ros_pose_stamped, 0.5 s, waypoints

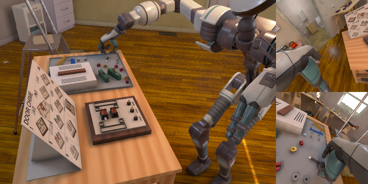R 410 -753 39, 0 0 -100, 73 -68 0, 7, tips 24 39 134, 26 77 136, 9 55 93. L 617 291 294, 0 0 -100, -100 -9 0, 119, tips 22 14 152, 30 -130 154, 6 -130 154. Base. Camera 1180 470 732, -54 -62 -57, -78 63 5
right_pose: {position: {x: 0.4098, y: -0.7533, z: 0.0386}, orientation: {x: -0.917, y: -0.400, z: 0.001, w: 0.000}}
right_gripper: {position: 0.0067}
right_thumb: {thumb_x: 0.0245, thumb_y: 0.0388, thumb_z: 0.1336}
right_index: {index_x: 0.0265, index_y: 0.0772, index_z: 0.1358}
right_middle: {middle_x: 0.0086, middle_y: 0.0546, middle_z: 0.0926}
left_pose: {position: {x: 0.6171, y: 0.2913, z: 0.2944}, orientation: {x: -0.738, y: 0.675, z: -0.002, w: 0.000}}
left_gripper: {position: 0.1190}
left_thumb: {thumb_x: 0.0215, thumb_y: 0.0136, thumb_z: 0.1519}
left_index: {index_x: 0.0299, index_y: -0.1296, index_z: 0.1536}
left_middle: {middle_x: 0.0058, middle_y: -0.1302, middle_z: 0.1545}
base: {forward: 0.0000, left: 0.0000, turn_left: 0.000}

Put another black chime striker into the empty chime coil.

right_pose: {position: {x: 0.4204, y: -0.7411, z: 0.0102}, orientation: {x: -0.919, y: -0.393, z: -0.001, w: -0.001}}
right_gripper: {position: 0.0065}
right_thumb: {thumb_x: 0.0246, thumb_y: 0.0387, thumb_z: 0.1336}
right_index: {index_x: 0.0265, index_y: 0.0773, index_z: 0.1358}
right_middle: {middle_x: 0.0086, middle_y: 0.0546, middle_z: 0.0927}
left_pose: {position: {x: 0.6172, y: 0.2911, z: 0.2943}, orientation: {x: -0.738, y: 0.675, z: -0.002, w: 0.000}}
